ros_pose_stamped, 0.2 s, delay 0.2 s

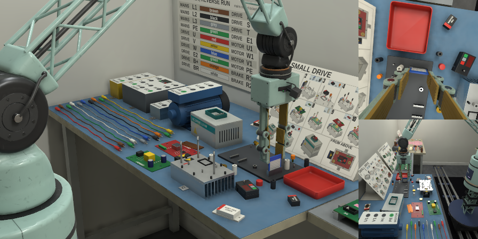R 842 108 77, 0 0 -100, -100 1 0, 49. Base. Camera -235 -977 734, 53 78 -34, 82 -57 -3
pose: {position: {x: 0.8419, y: 0.1076, z: 0.0770}, orientation: {x: 0.703, y: -0.711, z: -0.001, w: 0.001}}
gripper: {position: 0.0492}
base: {forward: 0.0000, left: 0.0000, turn_left: 0.000}

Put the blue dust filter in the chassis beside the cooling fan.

pose: {position: {x: 0.8412, y: 0.1080, z: 0.1075}, orientation: {x: 0.703, y: -0.711, z: -0.001, w: 0.001}}
gripper: {position: 0.0457}
